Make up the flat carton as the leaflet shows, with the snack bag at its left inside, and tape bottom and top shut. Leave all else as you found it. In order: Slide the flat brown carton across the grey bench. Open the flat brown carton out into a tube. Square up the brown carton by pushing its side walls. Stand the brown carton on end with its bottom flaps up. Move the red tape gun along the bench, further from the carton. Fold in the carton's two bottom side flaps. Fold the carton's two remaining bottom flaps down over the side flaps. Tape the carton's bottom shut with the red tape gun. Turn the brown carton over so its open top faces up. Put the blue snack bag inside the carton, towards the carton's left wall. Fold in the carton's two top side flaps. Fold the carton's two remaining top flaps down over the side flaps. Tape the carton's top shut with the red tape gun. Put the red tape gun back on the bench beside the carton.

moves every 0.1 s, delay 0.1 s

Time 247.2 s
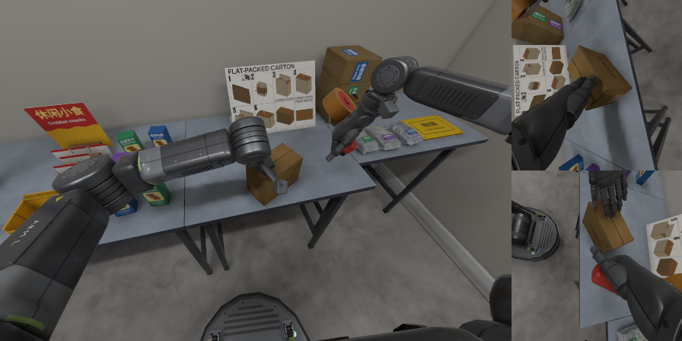C548 R566592350532592478414538535000t565596579i522551587m505545580r488545577l471556582e616540292 L493607338453588509435472429029t555396574i527357597m504347602r482356597l460377585e424573304 E494546

R474468516499517524500
R475470515497516523500l500499499
R476472516496516523500i500498497
R478474516495515523500
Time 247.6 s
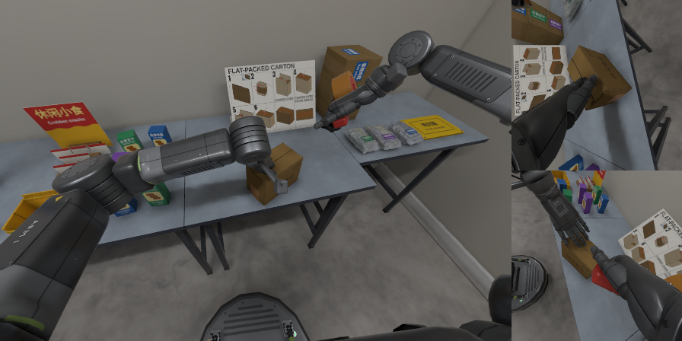C548 R554580356494595470417512554000t565596579i522550586m505544580r488545577l471555582e615541293 L493607338453588509435472429029t555396574i527357597m504347602r482356597l460377585e424573303 E494546

R481477516494515523500
R482478516492515522500i500498497
R484480516491514522500e498504504
R485482517490513522500l500499499e497507505
